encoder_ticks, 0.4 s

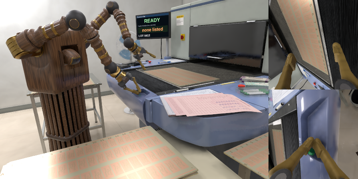R joints 116 -15 30 95 33 31 -133, 542 60 145, 65 28 -71, -65 -28 -71, 0. L joints 144 26 7 121 61 48 -134, 495 391 259, 49 49 -72, -51 -51 -69, 100. Torso joints 371. Camera 956 -892 474, -40 87 -29, 91 40 -6
3365,1877,2385,3131,2429,2403,539,0,3681,2339,2128,3425,2743,2598,525,100,371

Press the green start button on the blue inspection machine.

3364,1876,2385,3129,2429,2403,540,0,3685,2339,2127,3427,2745,2597,523,100,371
